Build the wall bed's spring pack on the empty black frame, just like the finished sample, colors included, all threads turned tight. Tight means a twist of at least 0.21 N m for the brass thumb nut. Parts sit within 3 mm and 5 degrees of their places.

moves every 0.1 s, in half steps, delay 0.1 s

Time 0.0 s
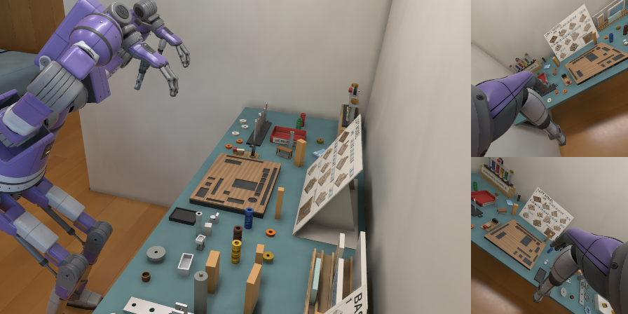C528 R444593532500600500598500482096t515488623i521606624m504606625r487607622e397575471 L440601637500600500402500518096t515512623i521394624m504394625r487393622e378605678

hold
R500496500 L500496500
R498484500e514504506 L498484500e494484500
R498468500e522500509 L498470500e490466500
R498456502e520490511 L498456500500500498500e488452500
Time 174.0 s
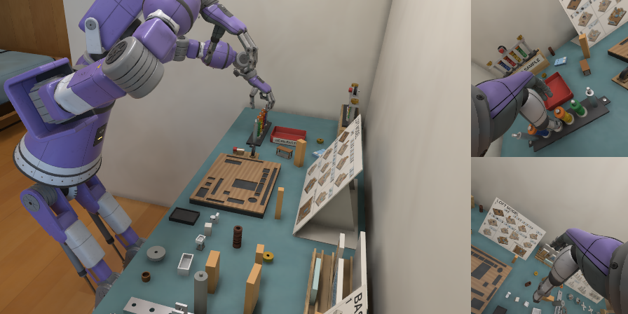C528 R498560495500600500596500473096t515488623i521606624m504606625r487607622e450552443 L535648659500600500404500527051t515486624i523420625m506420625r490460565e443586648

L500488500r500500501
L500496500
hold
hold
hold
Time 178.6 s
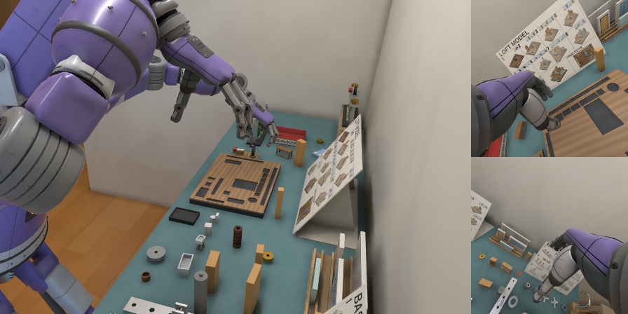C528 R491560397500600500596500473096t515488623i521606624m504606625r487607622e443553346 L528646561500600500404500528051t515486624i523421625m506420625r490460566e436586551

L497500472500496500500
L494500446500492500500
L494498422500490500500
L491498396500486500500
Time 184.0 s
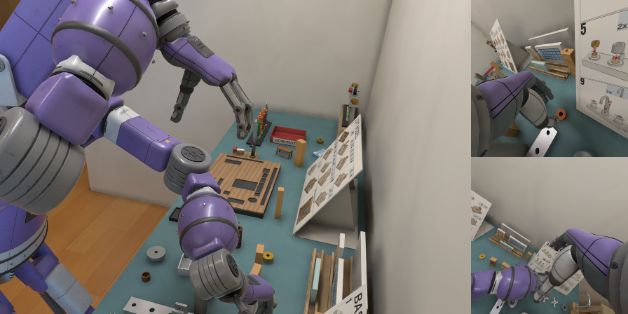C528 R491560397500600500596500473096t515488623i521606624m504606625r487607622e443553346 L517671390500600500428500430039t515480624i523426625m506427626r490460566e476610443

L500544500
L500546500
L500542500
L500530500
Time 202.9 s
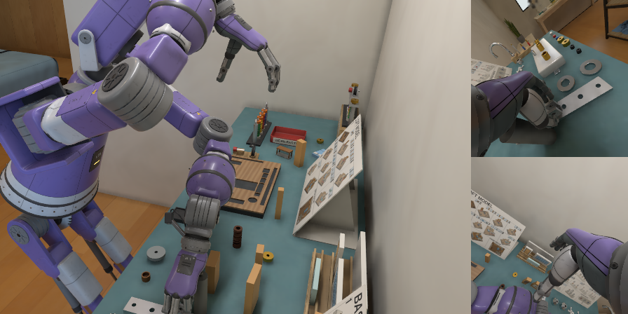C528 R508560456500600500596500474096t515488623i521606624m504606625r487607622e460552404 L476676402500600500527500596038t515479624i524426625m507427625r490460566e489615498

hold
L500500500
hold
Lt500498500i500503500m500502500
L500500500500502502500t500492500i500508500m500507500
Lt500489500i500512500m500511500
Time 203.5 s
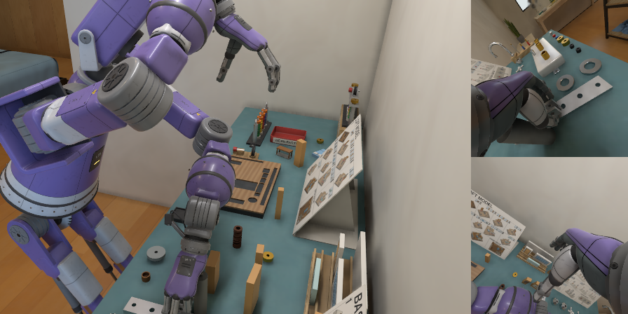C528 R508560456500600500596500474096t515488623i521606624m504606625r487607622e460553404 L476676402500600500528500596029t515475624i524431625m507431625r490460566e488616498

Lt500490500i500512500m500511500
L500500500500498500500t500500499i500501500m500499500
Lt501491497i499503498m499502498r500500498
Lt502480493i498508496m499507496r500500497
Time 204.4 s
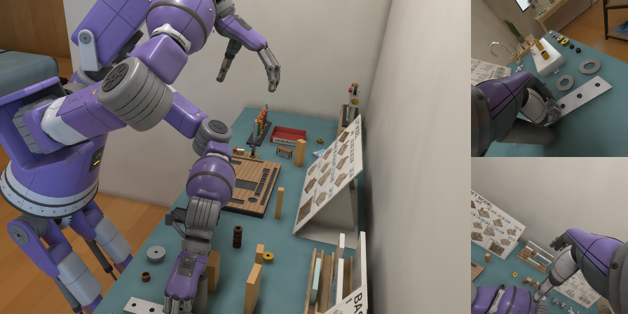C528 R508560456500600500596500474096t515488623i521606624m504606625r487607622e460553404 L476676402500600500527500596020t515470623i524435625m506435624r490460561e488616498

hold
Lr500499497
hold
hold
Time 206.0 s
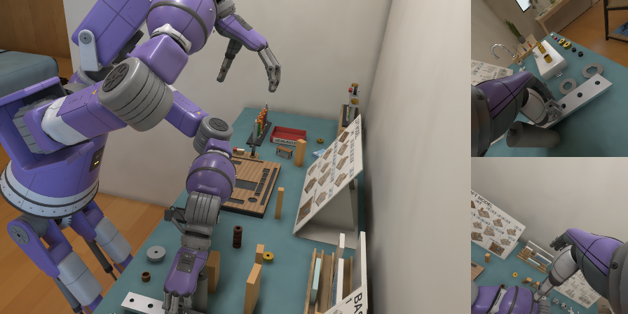C528 R508560456500600500596500474096t515488623i521606624m504606625r487607622e460552404 L476669400500600500527500596020t515470624i523435625m507435625r490456555e489611496

L498412494e514450496
L500406498e514448498
L498406500e512450498
L500408500e510450498
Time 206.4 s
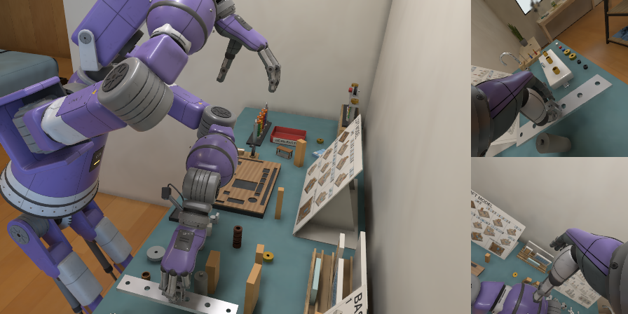C528 R508560456500600500596500474096t515488623i521606624m504606625r487607622e460552404 L476651399500600500527500596020t515470624i523435625m507435625r490456555e492601496

L500412500e508440498
L500430500e506440500
L500452500e504458500
L500472502
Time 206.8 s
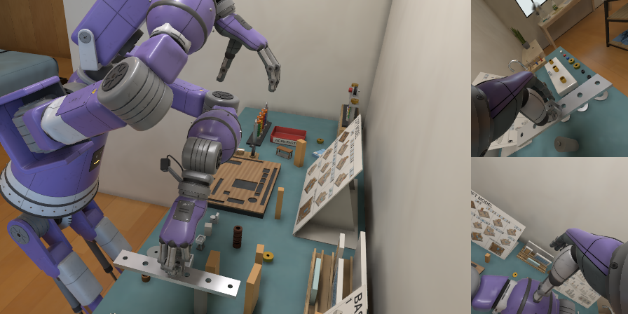C528 R508560456500600500596500474096t515488623i521606624m504606625r487607622e460552404 L476636399500600500527500596020t515470624i523435625m507435625r490456555e493591495

hold
hold
hold
hold
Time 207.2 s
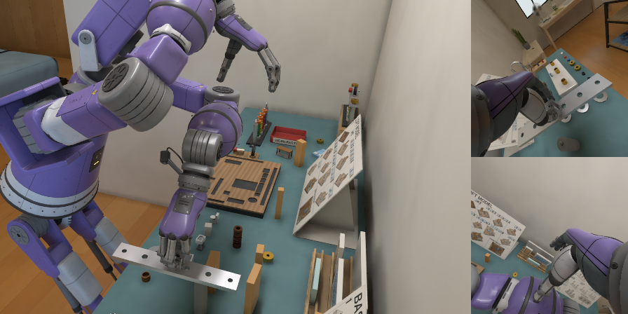C528 R508560456500600500596500474096t515488623i521606624m504606625r487607622e460553404 L476634399500600500527500596020t515470624i523435625m507435625r490456555e493590495

hold
hold
L500496500
hold
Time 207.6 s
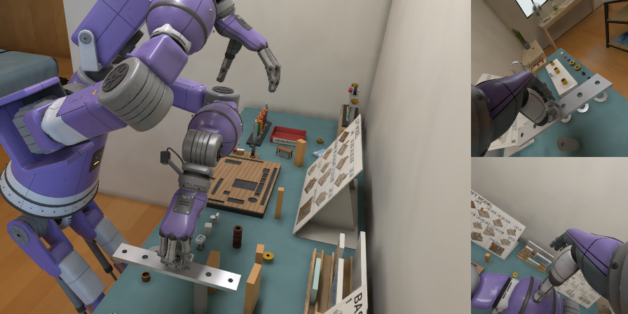C528 R508560456500600500596500474096t515488623i521606624m504606625r487607622e460553404 L476634399500600500527500596020t515470624i523435625m507435625r490456555e493590495

hold
hold
L498494500 B500502500
B500506500
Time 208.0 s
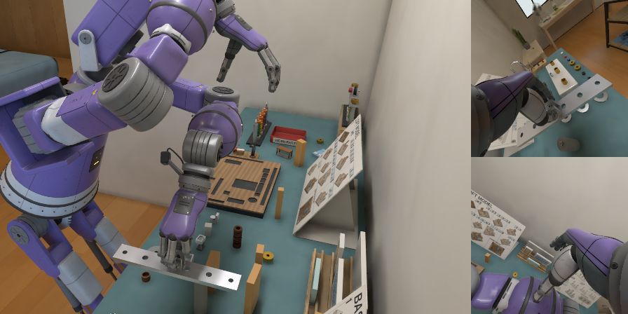C528 R508560456500600500596500474096t515488623i521606624m504606625r487607622e460553404 L476634399500600500527500596020t515470624i523435625m507435625r490456555e493590495

B500511500
B500517500
B500522499
B501527499
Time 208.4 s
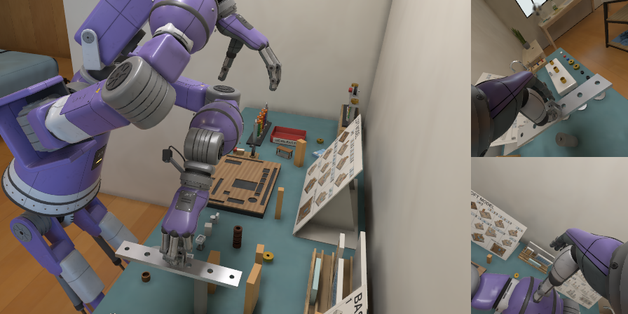C528 R509560461500600500596500474096t515488623i521606624m504606625r487607622e462553410 L477634404500600500527500596020t515470624i523435625m507435625r490456555e495590501

B501531499
B500534500
B500536500
B501537499
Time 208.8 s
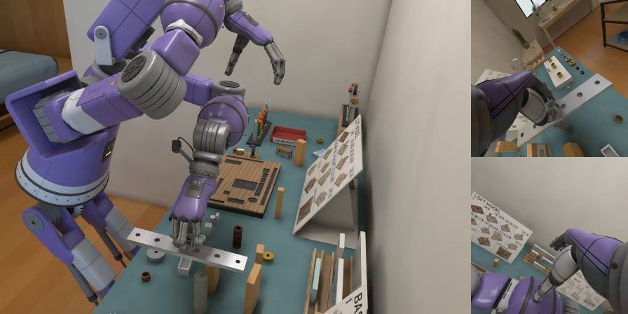C528 R513560473500600500596500473096t515488623i521606624m504606625r487607622e465553424 L481634417499600500528500596020t515470624i523435625m507435625r490456555e499590515

B501537499
B500536499
B500535499
B500531499
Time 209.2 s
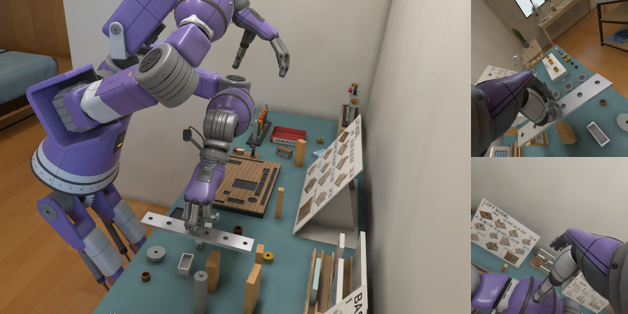C528 R518560490500600500596500473096t515488623i521606624m504606625r487607622e469553438 L485634433500600500528500596020t515470624i523435625m507435625r490456555e503590529

B501528500
L500496498 B501524500
Lt501477492i499512496m499512494 B500519500
B500512500
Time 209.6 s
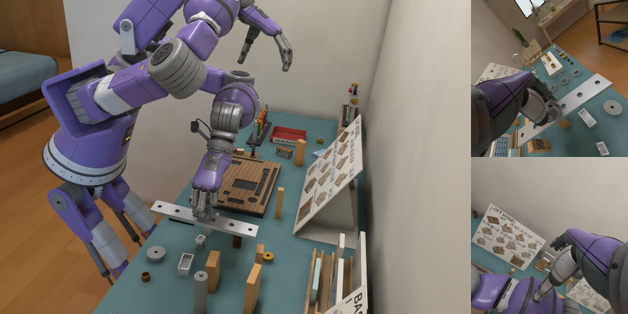C528 R520560499500600500596500473096t515488623i521606624m504606625r487607622e472553448 L488634442499600500528500596020t515470624i523435625m507436625r490456555e506590539

B500506500
hold
hold
hold
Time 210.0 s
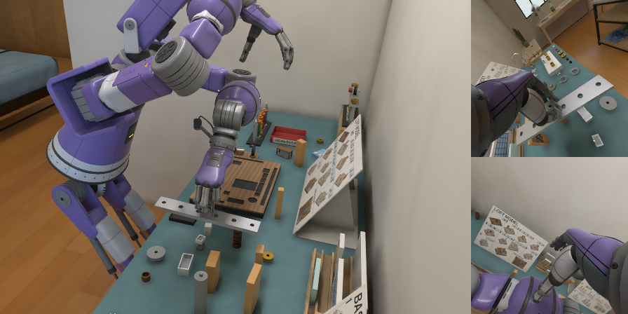C528 R521560501500600500596500473096t515488623i521606624m504606625r487607622e473553449 L488634444500600500528500596020t515470624i524436625m506436625r490456555e507590540

hold
hold
L502496514500498500500
L507496530500494500500
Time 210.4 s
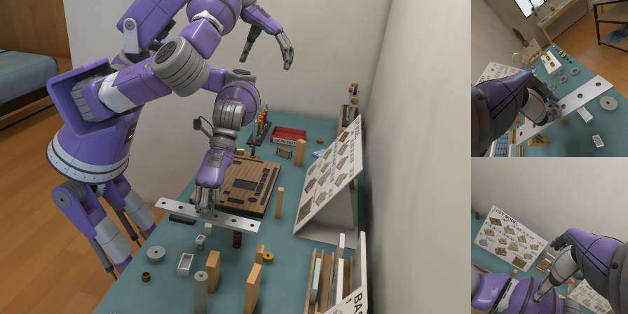C528 R521560501500600500596500473096t515488623i521606624m504606625r487607622e473553449 L488634445499600500527500596020t514470624i524436625m506436625r490456555e507590541

L516496558500488500500
L521496583500482500500
L527498609500478500500t503477492e541490607
L530498625502476500500e538488625
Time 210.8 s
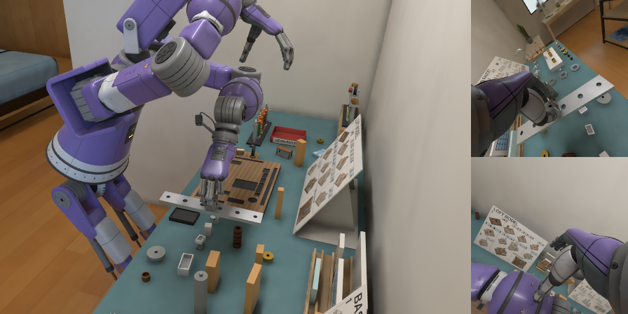C528 R521560501500600500596500473096t515488623i521606624m504606625r487607622e473553449 L493635461500600499516501599020t514470624i524436625m506435625r490456555e515590558

L532498629502474502500e526492629
L532498629502472502500e514494632
L532498629502474500500e502496634
L532500631502474500500e490498636
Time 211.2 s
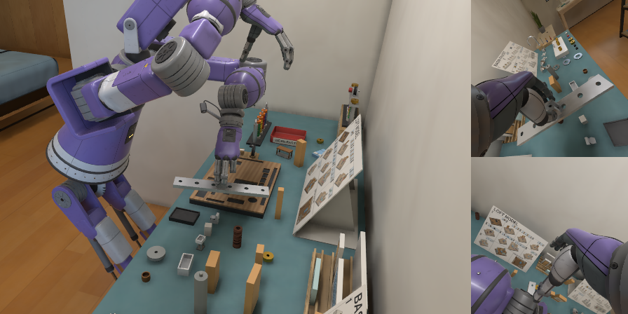C528 R521560501500600500596500473096t515488623i521606624m504606625r487607622e473552449 L499635489500600499496501600020t515470624i524436625m506436625r490456555e518589586

L532500629502474500500e478498635
L532500629502474500500e464496635
L532498629502472502500e450496634
L534498629502472502500e434494634
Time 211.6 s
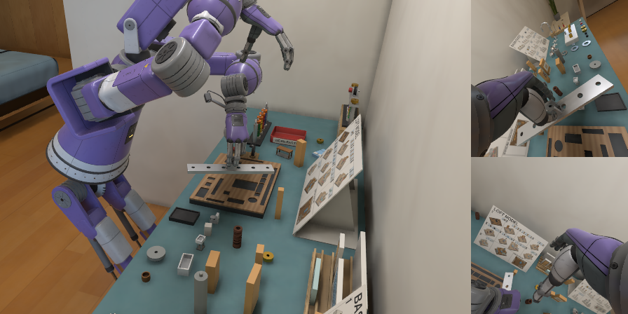C528 R521560501500600500596500473096t515488623i521606624m504606625r487607622e473553449 L505636513500600499479501598020t515470624i524436625m506436625r490456555e510589615

L534500631502474500500e420494627
L534498631502474500500e406492621
L532500629502474500500e397494605
L534498631502472500500e385490600
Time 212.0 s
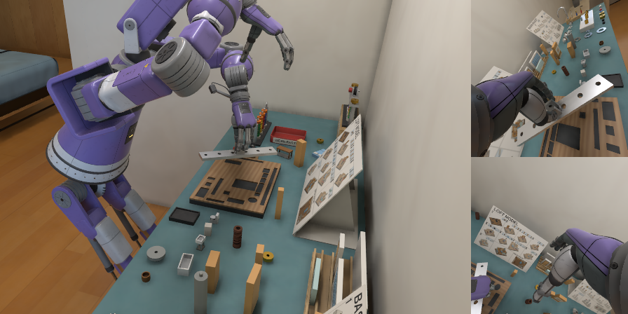C528 R521560501500600500596500473096t515488623i521606624m504606625r487607622e473552449 L511637540500600499460501592020t515470624i524436625m506436625r490456555e490588640

L530500629502474502500
L534498629502474500500
L534500629502472500500t504476491
L532500629500472500500
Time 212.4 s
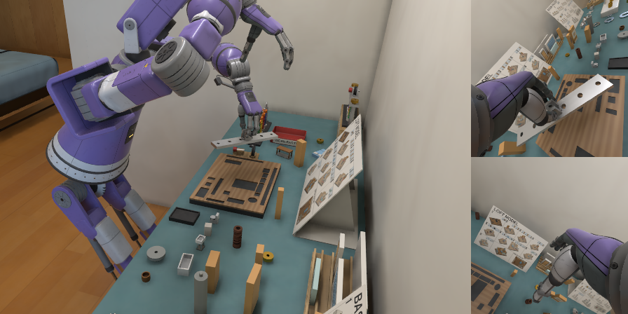C528 R521560501500600500596500473096t515488623i521606624m504606625r487607622e473553449 L519638571500600499441500581020t515470624i524436625m506436625r490456555e466587654

L532500631500472500500
L532498627502474500500e421498519
L532498627502474500500e434506510
L532498627500474500500
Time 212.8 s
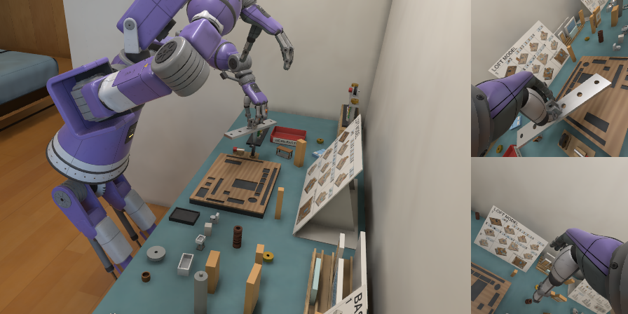C528 R521560501500600500596500473096t515488623i521606624m504606625r487607622e473553449 L524638595500600499428500569020t516470624i524435625m506436624r490456555e448586658

L532500629502472500500
L532498631502472500500
L532498629502474500500t502477492m499511495
L532498629502474500500e496504500
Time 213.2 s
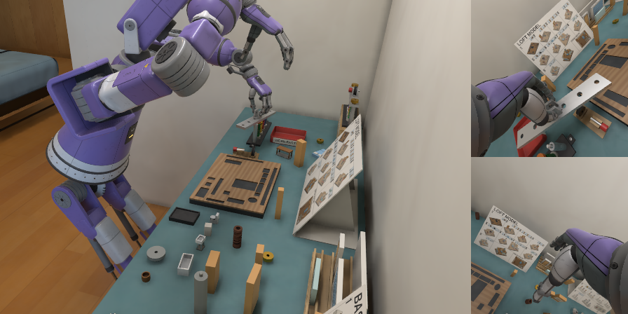C528 R521560501500600500596500473096t515488623i521606624m504606625r487607622e473553449 L531639623499600499416500554020t516470624i524435625m506436624r490456555e441585659

L532498627500472500500e504506500
L532498627500472500500e510506500
L530498613502476500500e520506499
L525496593502480500500
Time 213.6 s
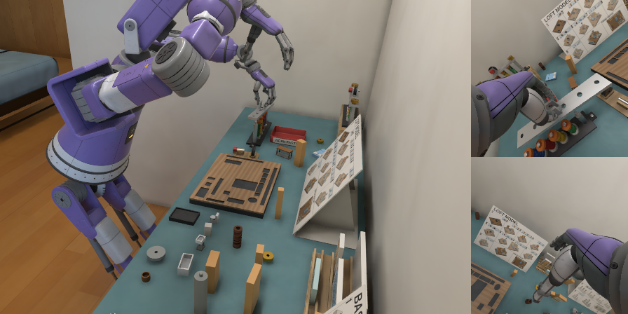C528 R521560501500600500596500473096t515488623i521606624m504606625r487607622e473553449 L537640650499600498407500537020t516470624i524435625m506436624r490456555e443586659

L518496565502486500500
L511494540502492498500
L505494518502496498500
hold
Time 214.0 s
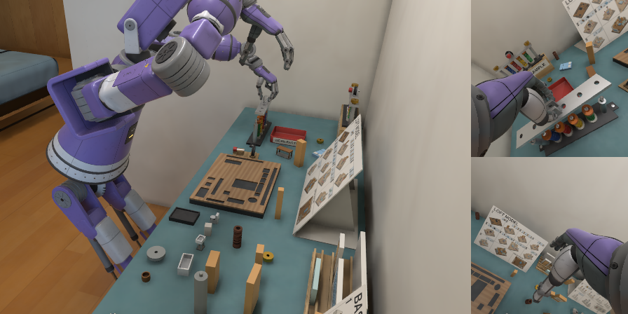C528 R521560501500600500596500473096t515488623i521606624m504606625r487607622e473553449 L540640663500600499404500528020t516470624i524435625m506436624r490456555e446587659

hold
hold
Lt501477491i498513496
hold
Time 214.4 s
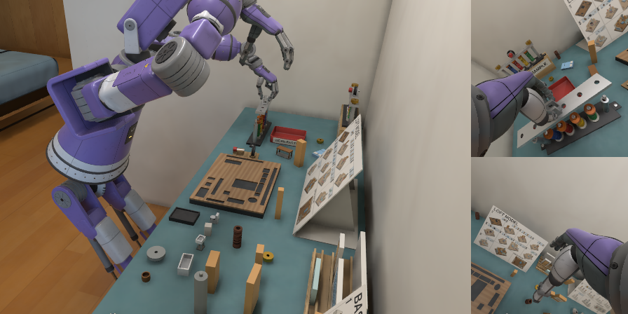C528 R521560501500600500596500473096t515488623i521606624m504606625r487607622e473553449 L540640663500600499404500528020t516470624i524435625m506436624r490456555e446587659

hold
hold
hold
L500494496
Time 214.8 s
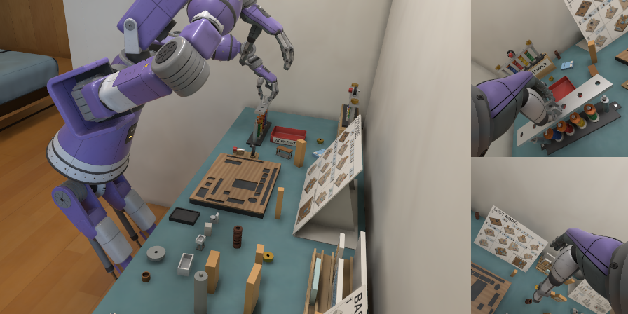C528 R521560501500600500596500473096t515488623i521606624m504606625r487607622e473553449 L540640663500600499404500528019t515470624i524435625m506436624r490456555e446587659

hold
hold
L498494500
hold
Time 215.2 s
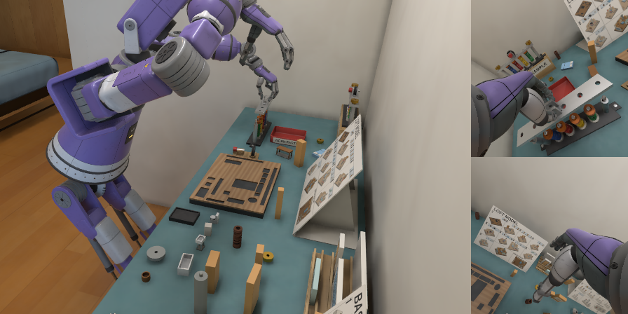C528 R521560501500600500596500473096t515488623i521606624m504606625r487607622e473553449 L540640663500600499404500528019t515470624i524435625m506436624r490456555e446586659

hold
L496498498
L494502500500502498500
L490510502500504494500
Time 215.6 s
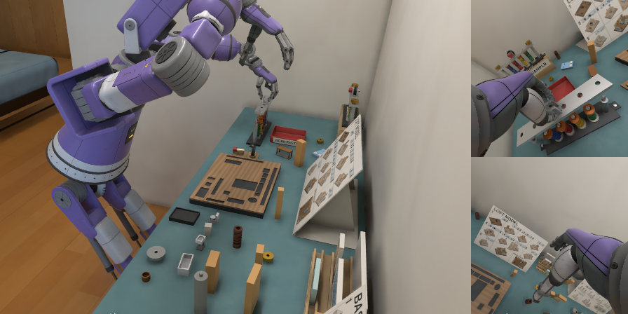C528 R521560501500600500596500473096t515488623i521606624m504606625r487607622e473553449 L540641663501600499404501528019t515470624i524435625m506436624r490456555e445587659

L488514504500504492500
L488516504500504494500
L492514502498504496500
L496508500
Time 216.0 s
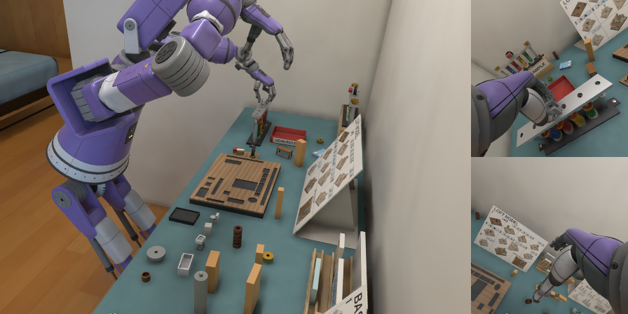C528 R521560501500600500596500473096t515488623i521606624m504606625r487607622e473553449 L538645663505600499405505531019t515470624i524435625m506436624r490456555e442587659

L498504500
hold
hold
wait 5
L496492498502500498500
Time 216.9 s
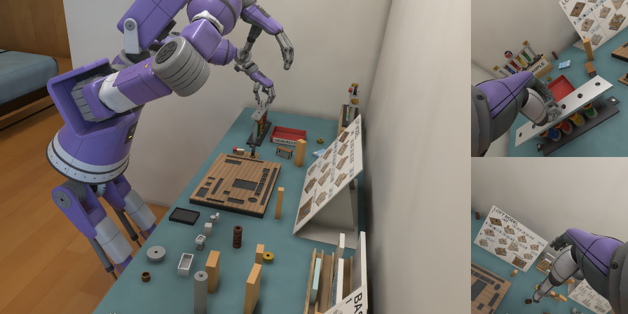C528 R521560501500600500596500473096t515488623i521606624m504606625r487607622e473553449 L538646664505600498405505532019t515470623i524435625m506436624r490456555e442588659

L496490498502498498500
L496488498502496498500
L496488498
L498490498502498498500
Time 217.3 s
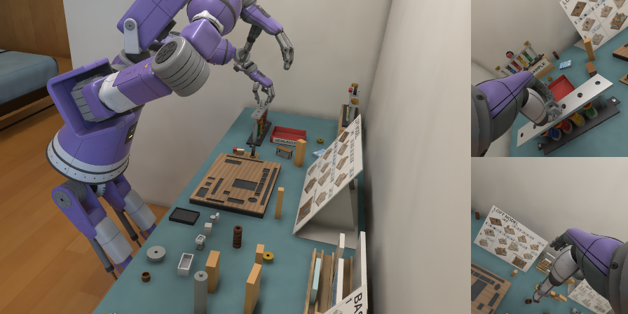C528 R521560501500600500596500473096t515488623i521606624m504606625r487607622e473553449 L537645663506600500405506530019t515470623i524435625m506436624r490456555e441587659

hold
hold
L498496500
hold
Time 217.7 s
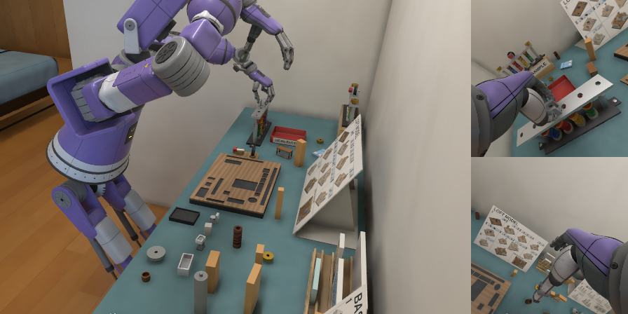C528 R521560501500600500596500473096t515488623i521606624m504606625r487607622e473553449 L537645663507600500405506530019t515470623i524435625m506436624r490456555e440587659

hold
hold
hold
L500496500
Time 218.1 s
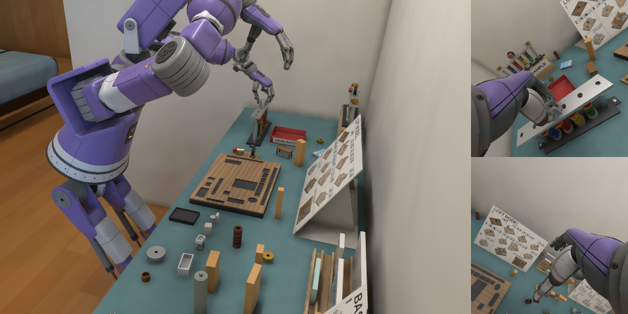C528 R521560501500600500596500473096t515488623i521606624m504606625r487607622e473553449 L537645663507600500405506529019t515470623i524435625m506436624r490456555e440587659

L500498498502500498500
L500500498504500498500
L498504498
L498508500
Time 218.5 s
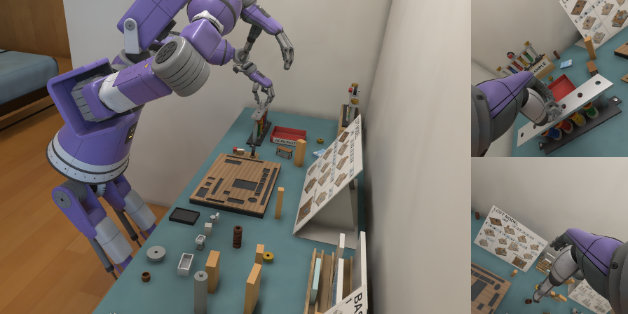C528 R521560501500600500596500473096t515488623i521606624m504606625r487607622e473553449 L537646663508600502405507530019t515470623i524435625m506436624r490456555e440587659

L498508500
L500504500t503477492i497513495
hold
hold
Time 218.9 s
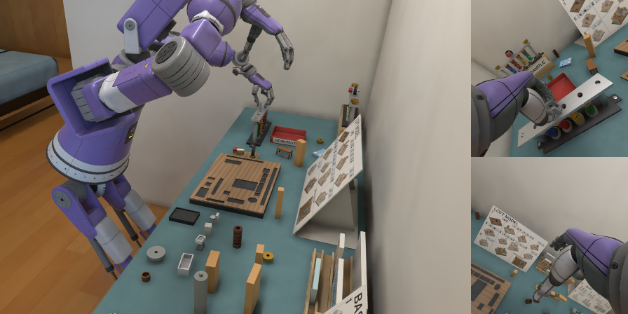C528 R521560501500600500596500473096t515488623i521606624m504606625r487607622e473553449 L537649663508600502405507530019t515470624i523435625m506436624r490456555e440587659

hold
L500496498
L500500498
L498506498
L498508500
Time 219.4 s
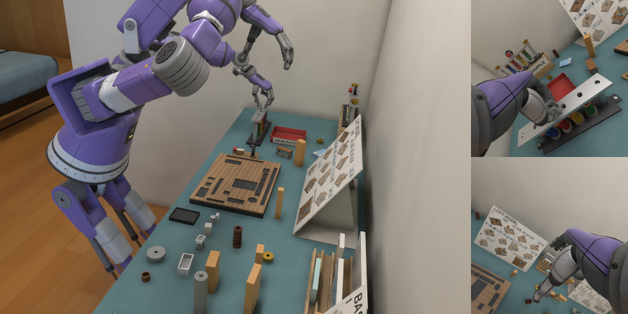C528 R521560501500600500596500473096t515488623i521606624m504606625r487607622e473553449 L537649663508600502405507530020t515470624i523436625m506436624r490456555e440587659

L498506500
L500502500
hold
hold
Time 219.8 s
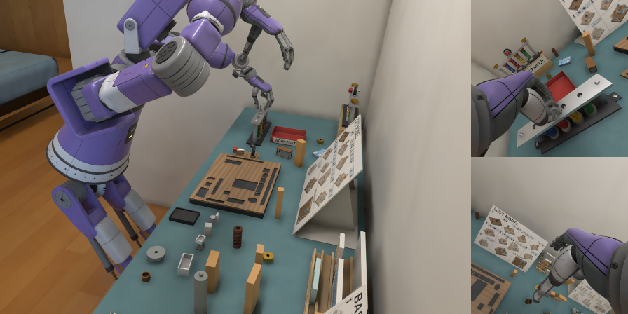C528 R521560501500600500596500473096t515488623i521606624m504606625r487607622e473553449 L537652663508600502405507530020t515470624i523436625m506436624r490456555e441588659

hold
L500496498
L500500498
L498502500
L498500500
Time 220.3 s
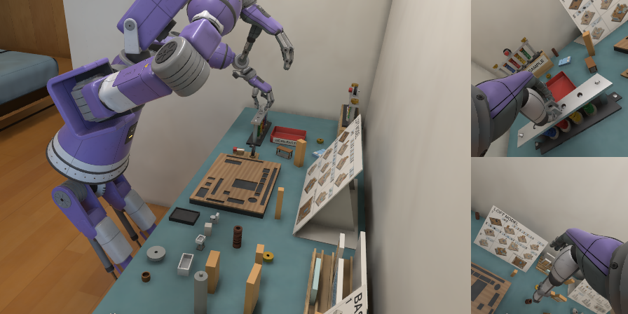C528 R521560501500600500596500473096t515488623i521606624m504606625r487607622e473553449 L537652663508600502405507530020t515470624i523436625m506436624r490456555e441588659

hold
L500502500t502482494i499510497m500508497
Lt501494498i500503499m500503499
Lt500501500i500499500m500499500
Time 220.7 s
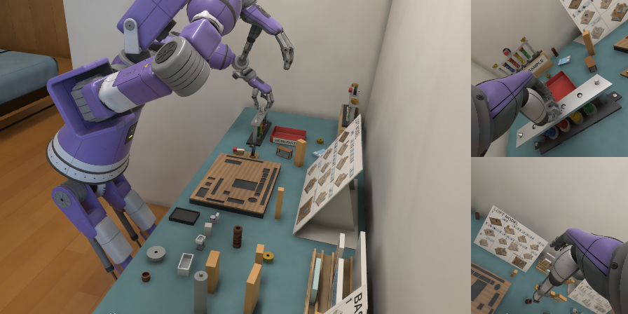C528 R521560501500600500596500473096t515488623i521606624m504606625r487607622e473553449 L537653663508600502405507530020t514470624i523435625m506436624r490456555e441588659

Lt500501500i500499500m500499500
Lt500502500i500498500m500498500
Lt500502500i500498500m500497500
Lt501506500i500494500m500494500r500501502
Li500495500r500502506
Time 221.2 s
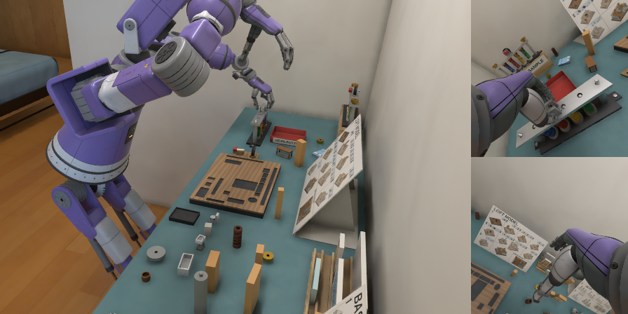C528 R521560501500600500596500473096t515488623i521606624m504606625r487607622e473553449 L537653663508600502405507530028t514474624i523432625m506432625r490457556e441588659

Lr500503506
Lr500502507
Lt500501501m500499501r500501505
hold
